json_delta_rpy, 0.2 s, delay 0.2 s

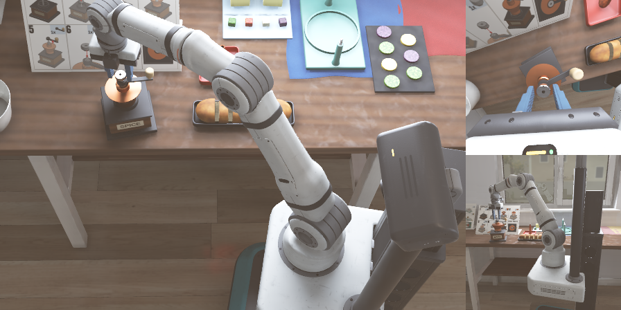R 591 -283 193, 0 0 -100, -100 2 0, 38. Base. Camera 185 652 1533, 6 -49 -87, -99 -16 2

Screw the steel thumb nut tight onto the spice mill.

{"arm": {"rotation": {"roll": 0.0, "pitch": 0.0, "yaw": 0.3}, "grip": 0.00}}
